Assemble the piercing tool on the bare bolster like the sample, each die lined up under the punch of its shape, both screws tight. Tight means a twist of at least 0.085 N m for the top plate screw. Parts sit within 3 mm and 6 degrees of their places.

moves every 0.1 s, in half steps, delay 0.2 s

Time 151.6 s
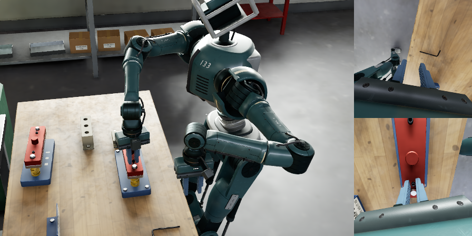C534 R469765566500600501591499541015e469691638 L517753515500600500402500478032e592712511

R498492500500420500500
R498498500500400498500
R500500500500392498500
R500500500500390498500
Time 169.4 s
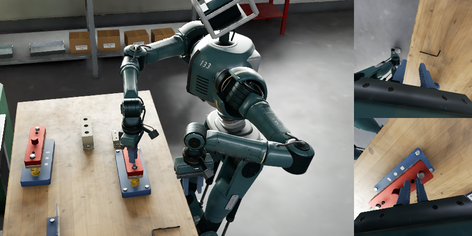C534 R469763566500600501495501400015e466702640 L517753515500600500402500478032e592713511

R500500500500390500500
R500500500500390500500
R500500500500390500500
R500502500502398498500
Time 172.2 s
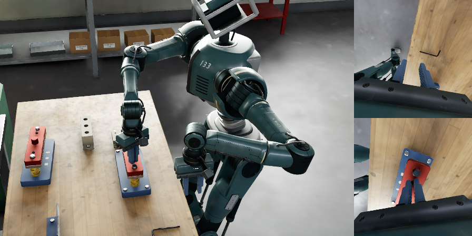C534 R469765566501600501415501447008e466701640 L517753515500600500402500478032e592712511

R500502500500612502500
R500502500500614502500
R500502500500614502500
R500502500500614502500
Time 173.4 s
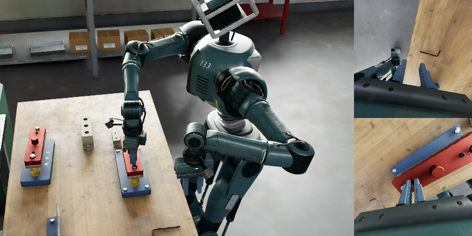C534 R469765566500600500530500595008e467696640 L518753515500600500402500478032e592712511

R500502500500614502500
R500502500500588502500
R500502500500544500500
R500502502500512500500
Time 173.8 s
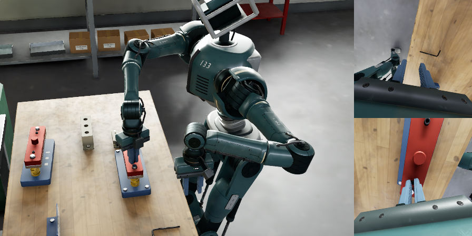C534 R469765566500600501590500544008e468694639 L517753515500600500402500478032e592712511

hold
hold
R500502500500500500510
R500502500500500500507
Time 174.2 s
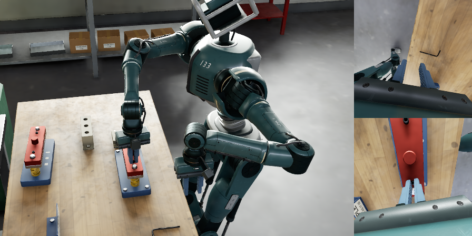C534 R469765566500600501594500534008e468694639 L517753515500600500402500478032e592712511

hold
R500498500
R500494500500490500500
R500488500500476500500
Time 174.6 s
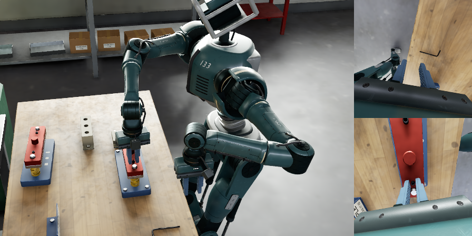C534 R469765566500600501594500534015e468694639 L517753515500600500402500478032e592712511

R498488500500450500500
R500492500502418498500
R500498500502398498500
R500500500500392498500
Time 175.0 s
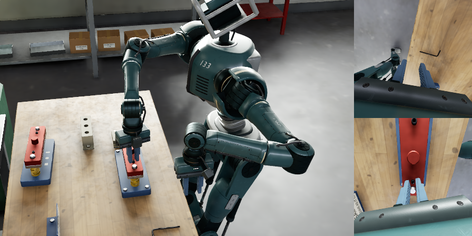C534 R469763566500600501582500557015e467694639 L517753515500600500402500478032e592712511

R500500500500390500500
R500500500500388500500
R500502500500390498500
R498500500500390498500
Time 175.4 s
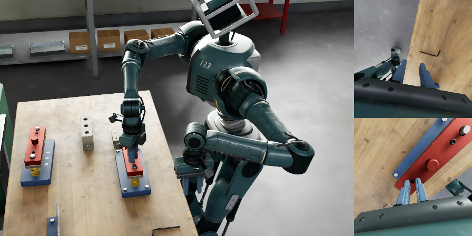C534 R469763566500600501518499598015e467696640 L517753515500600500402500478032e592712511

R500500500500390498500
R500500500500390500500
R500500500500390500500
R500500500502390500500
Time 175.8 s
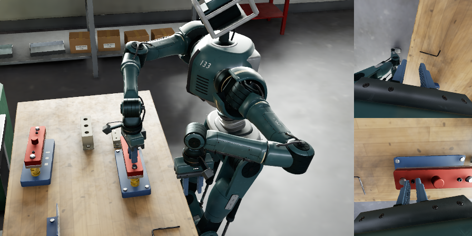C534 R469763566500600501442500582015e466698640 L517753515500600500402500478032e592712511

R500500500502388498500
R500500500500388498500
R500500500500390498500
R500500500500390498500
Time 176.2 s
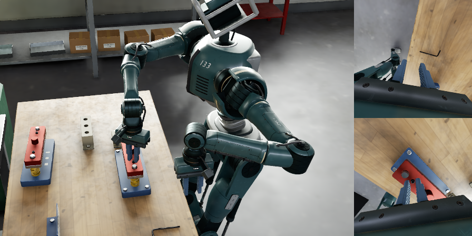C534 R469763566500600501401500515015e466700640 L517753515500600500402500478032e592712511

R500500498500390498500
R500500500500390500500
R500500500500390500500
R500500500502390500500
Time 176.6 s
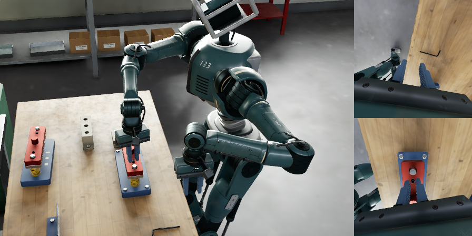C534 R469763566501600501420501441015e465701641 L517753515500600500402500478032e592712511

R500500500502390498500
R502502500502388498500
R500500500500388498500
R500500500500390498500
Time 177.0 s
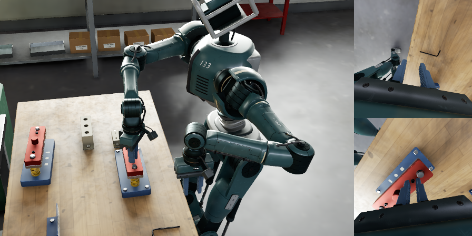C534 R469763566500600501486501401015e465702640 L517753515500600500402500478032e592712511

R500500500500390500500
R500500500500390500500
R500500500502390498500
R500500500502390498500
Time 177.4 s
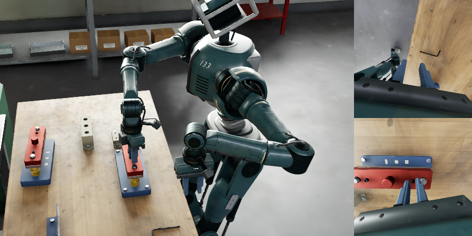C534 R469763566500600500561500421015e465703641 L517753515500600500402500478032e592712511

R500504500500412500500
R500512500500454500500
R500514500
hold
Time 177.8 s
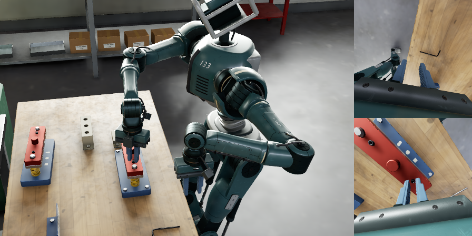C534 R469764566500600500597500477015e465704641 L517753515500600500402500478032e592712511

hold
hold
R500500500500500500485
hold
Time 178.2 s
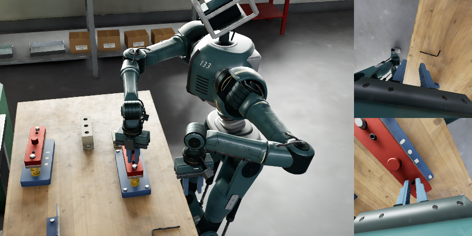C534 R469765566500600501598500479015e465705641 L517753515500600500402500478032e592712511

hold
hold
R500500500500524500500
R500500500500568500500
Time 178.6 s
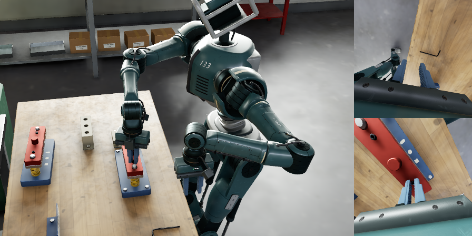C534 R469765566500600501598500479009e465705641 L517753515500600500402500478032e592712511

R500500500500600502500
R500500500500612502500
R500500500498612502500
R498500498498614502500
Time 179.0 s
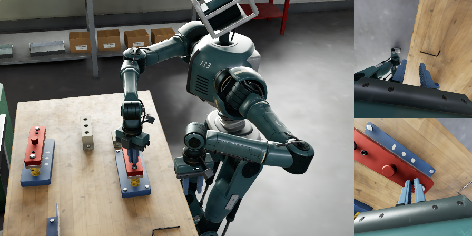C534 R469765566500600501575501434009e465704640 L517753515500600500402500478032e592712511

R498500498498614502500
R498500500498614502500
R498500500498612502500
R498500500500612502500
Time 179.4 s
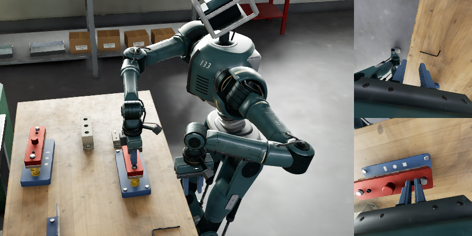C534 R469765566500600501503501400009e465704641 L518753515500600500402500478032e592712511

R498500500500614502500
R498500500500616502500
R498500500500614502500
R498500500500612502500e502490500
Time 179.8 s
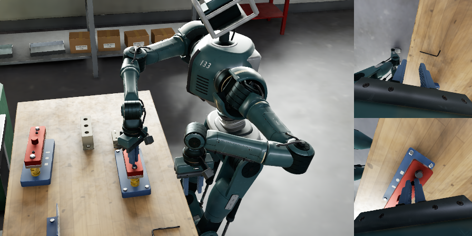C534 R469765566500600501430501429009e465703640 L518753515500600500402500478032e592712511

R500500500500612502500 Le500502500
R500500502500614502500
R500500502500614502500
R500500502500612502500e502484500
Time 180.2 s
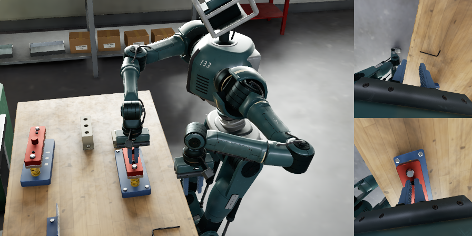C534 R469765566500600501400500503009e466702640 L517753515500600500402500478032e592713511

R500500502500612502500
R500500500500612502500
R500500500500614502500
R500500500500614502500
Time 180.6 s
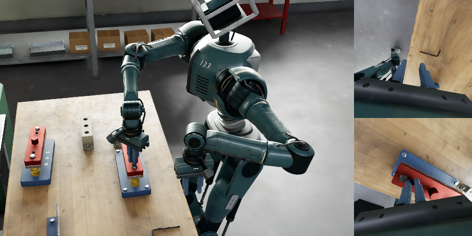C534 R469765566500600501433500574009e466699640 L518753515500600500402500478032e592712511

R498500500500614502500
R498500500500614502500
R498500500500614502500
R498500500500612502500
